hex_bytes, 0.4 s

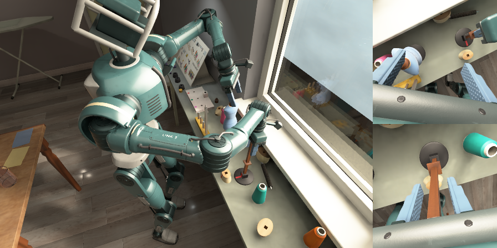R 216 739 571, -4 100 -7, 22 -6 -97, 40. L 171 591 742, 32 94 -13, -37 0 -93, 90. Base. Camera 941, -5 71 71, 100 8 0

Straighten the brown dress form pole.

800800800800800800FFF8008008008008008002F1800800800
